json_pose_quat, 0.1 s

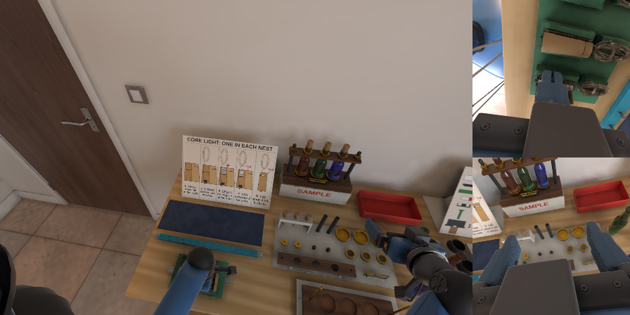R 453 -328 383, 82 0 -57, 0 -100 0, 94. L 323 156 45, 0 0 -100, 100 0 0, 2. Base. Camera 109 14 946, 67 12 -73, 18 -98 0
{"right": {"position": [0.453, -0.328, 0.383], "rotation": [0.000, -0.887, 0.001, -0.462], "gripper": 0.094}, "left": {"position": [0.323, 0.156, 0.045], "rotation": [0.001, -0.706, -0.709, 0.001], "gripper": 0.002}, "base": [0.000, 0.000, 0.000]}

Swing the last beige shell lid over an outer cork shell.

{"left": {"position": [0.326, 0.151, 0.059], "rotation": [0.013, -0.705, -0.709, -0.010], "gripper": 0.006}}
